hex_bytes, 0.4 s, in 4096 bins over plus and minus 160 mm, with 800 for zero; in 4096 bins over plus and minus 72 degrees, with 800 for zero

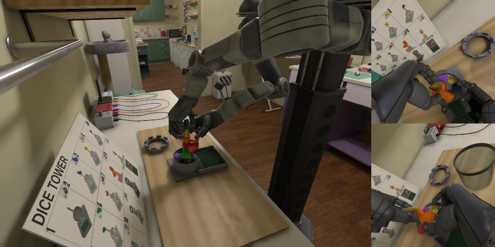R 8 374 621, -59 42 -69, -60 36 72, 35, tips 17 12 125, 15 81 126, 6 43 74, -10 40 66, -21 39 59. L -13 334 587, 24 97 9, 91 -26 33, 31, tips 15 -24 124, 24 -69 125, 6 -70 126, -10 -40 66, -21 -39 60. Base. Camera 502, -2 46 89, 100 4 0

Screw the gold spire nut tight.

800800800800800800C9E8008008008008008008008008008008008008008008007EB8007FD8059632F2AD0800800800800800800800800800800800800800800800800800800
